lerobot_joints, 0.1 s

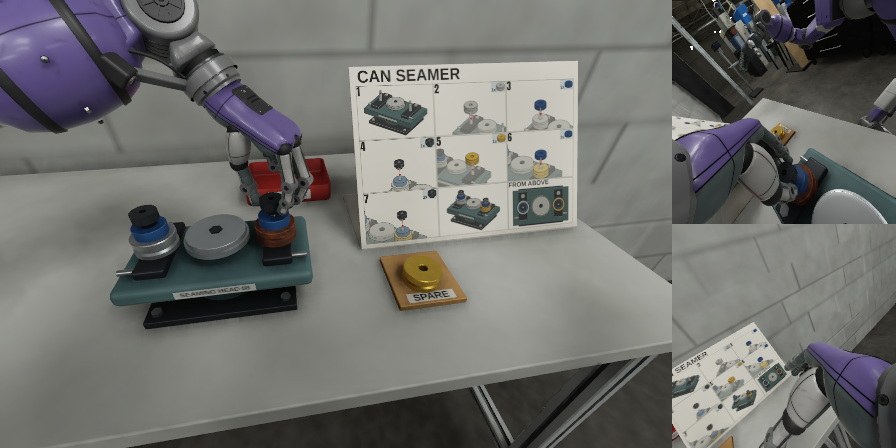R joints 51 68 23 121 -94 74 -106, 495 -300 228, 33 77 -56, 91 -42 -4, 96, tips 15 -12 123, 21 106 124, 4 106 125, -13 107 122. L joints 136 58 -84 92 125 -82 -50, 506 203 139, -1 1 -100, -4 100 1, 26, tips 14 -25 125, 25 -66 126, 6 -67 126, -10 -40 66. Torso joints 298. Base. Camera 203 24 345, 78 23 -59, 28 -96 0
{"right_j1.pos": 51.5, "right_j2.pos": 68.3, "right_j3.pos": 23.4, "right_j4.pos": 120.6, "right_j5.pos": -94.3, "right_j6.pos": 73.7, "right_j7.pos": -105.7, "right_grip.pos": 100, "right_thumb_x.pos": 14.9, "right_thumb_y.pos": -12.0, "right_thumb_z.pos": 123.1, "right_index_x.pos": 21.1, "right_index_y.pos": 105.6, "right_index_z.pos": 124.2, "right_middle_x.pos": 3.9, "right_middle_y.pos": 106.3, "right_middle_z.pos": 125.3, "right_ring_x.pos": -12.5, "right_ring_y.pos": 106.7, "right_ring_z.pos": 121.6, "left_j1.pos": 136.0, "left_j2.pos": 57.8, "left_j3.pos": -84.2, "left_j4.pos": 91.6, "left_j5.pos": 125.4, "left_j6.pos": -82.4, "left_j7.pos": -50.5, "left_grip.pos": 27, "left_thumb_x.pos": 14.3, "left_thumb_y.pos": -25.2, "left_thumb_z.pos": 124.9, "left_index_x.pos": 24.6, "left_index_y.pos": -65.9, "left_index_z.pos": 126.5, "left_middle_x.pos": 6.4, "left_middle_y.pos": -67.1, "left_middle_z.pos": 126.0, "left_ring_x.pos": -9.9, "left_ring_y.pos": -39.9, "left_ring_z.pos": 65.6, "t1.pos": 298.4, "forward.pos": 0.0, "left.pos": 0.0, "turn_left.pos": 0.0}

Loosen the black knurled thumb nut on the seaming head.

{"right_j1.pos": 51.5, "right_j2.pos": 68.3, "right_j3.pos": 23.4, "right_j4.pos": 120.7, "right_j5.pos": -94.3, "right_j6.pos": 73.7, "right_j7.pos": -105.7, "right_grip.pos": 100, "right_thumb_x.pos": 14.9, "right_thumb_y.pos": -12.0, "right_thumb_z.pos": 123.1, "right_index_x.pos": 21.1, "right_index_y.pos": 105.6, "right_index_z.pos": 124.3, "right_middle_x.pos": 3.9, "right_middle_y.pos": 106.3, "right_middle_z.pos": 125.3, "right_ring_x.pos": -12.6, "right_ring_y.pos": 106.7, "right_ring_z.pos": 121.6, "left_j1.pos": 138.4, "left_j2.pos": 64.1, "left_j3.pos": -85.5, "left_j4.pos": 103.0, "left_j5.pos": 114.6, "left_j6.pos": -71.6, "left_j7.pos": -24.6, "left_grip.pos": 11, "left_thumb_x.pos": 16.3, "left_thumb_y.pos": -38.2, "left_thumb_z.pos": 120.9, "left_index_x.pos": 22.6, "left_index_y.pos": -58.9, "left_index_z.pos": 123.5, "left_middle_x.pos": 6.4, "left_middle_y.pos": -61.1, "left_middle_z.pos": 123.0, "left_ring_x.pos": -9.9, "left_ring_y.pos": -39.9, "left_ring_z.pos": 62.6, "t1.pos": 298.2, "forward.pos": 0.0, "left.pos": 0.0, "turn_left.pos": 0.0}
